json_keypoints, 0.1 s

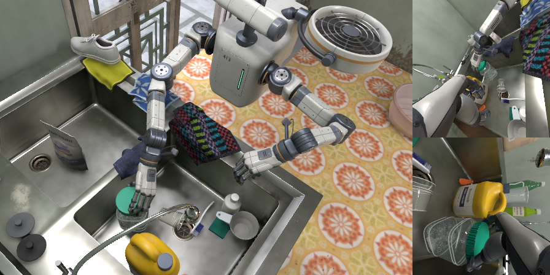R 680 39 205, 54 -30 -78, 48 88 -1, 92, tips 16 -7 125, 22 99 125, 4 101 125, -12 93 122, -27 93 108. L 431 298 342, 18 0 -98, -63 77 -12, 34, tips 15 -22 125, 21 -71 125, 4 -71 125, -12 -72 122, -27 -74 110. Camera 989 425 1232, -53 -28 -80, -60 79 12
{"right": {"points": [614.9, 74.9, 298.9, 653.0, -10.7, 205.2, 707.0, 87.8, 204.5], "thumb": [16.2, -7.2, 124.6], "index": [21.5, 99.0, 125.0], "middle": [4.4, 101.2, 125.5], "ring": [-12.3, 92.5, 122.0], "little": [-27.5, 92.9, 107.8]}, "left": {"points": [409.2, 298.1, 459.9, 413.7, 318.8, 338.7, 447.7, 277.1, 345.0], "thumb": [15.2, -21.9, 124.6], "index": [20.9, -71.1, 125.4], "middle": [4.1, -71.2, 125.4], "ring": [-12.4, -71.7, 121.7], "little": [-27.2, -74.2, 109.5]}}

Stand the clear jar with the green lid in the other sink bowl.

{"right": {"points": [614.4, 74.8, 272.6, 656.2, -4.4, 179.0, 703.0, 81.2, 178.3], "thumb": [14.0, 24.8, 127.5], "index": [20.1, 77.4, 126.3], "middle": [5.5, 86.2, 125.4], "ring": [-11.4, 88.6, 121.8], "little": [-27.4, 93.2, 108.3]}, "left": {"points": [408.7, 298.1, 460.0, 413.3, 318.9, 338.8, 447.5, 277.1, 345.1], "thumb": [15.2, -22.2, 124.5], "index": [21.0, -71.3, 125.4], "middle": [4.1, -71.1, 125.4], "ring": [-12.4, -71.7, 121.8]}}
